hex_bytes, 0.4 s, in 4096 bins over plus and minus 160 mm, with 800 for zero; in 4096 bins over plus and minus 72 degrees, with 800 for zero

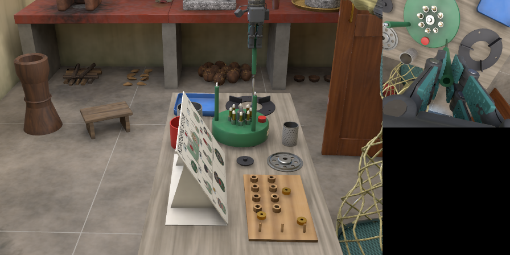R 238 578 1795, 1 100 -1, 0 1 100, 12. Camera 943, -1 47 88, 100 2 0

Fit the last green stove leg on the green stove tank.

80680087F7FF80D800FFF
